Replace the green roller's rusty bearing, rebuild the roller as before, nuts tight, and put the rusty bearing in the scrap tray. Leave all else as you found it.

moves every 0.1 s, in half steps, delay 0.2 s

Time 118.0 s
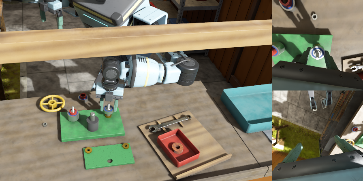C539 R416685586501600500578499437110e359667625 L491733495500600500600500501046e567683508

L500510500
L500510500
L500510500
L500510500
L500510500
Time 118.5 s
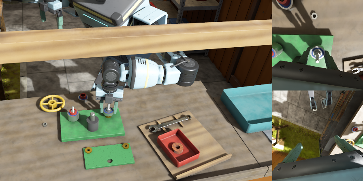C539 R416685586501600500578499437110e359667625 L491736495500600500600500501046e567684508

L500510500
L500510500
hold
hold
L500500500500500500518
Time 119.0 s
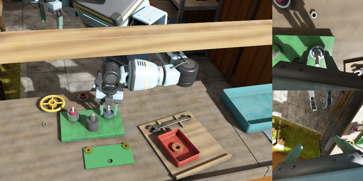C539 R416685586501600500578499437110e359667625 L491739495500600500600500501046e567685509

hold
hold
hold
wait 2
L500466500
L500430500e497474498
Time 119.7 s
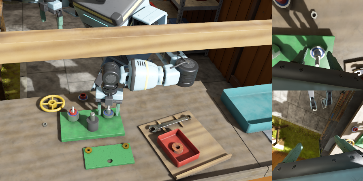C539 R416685586501600500578499437110e359667625 L491739495500600500600500501064e567685509

L496406505e495466496
L488406513
L468442531
L447490550
L426528568
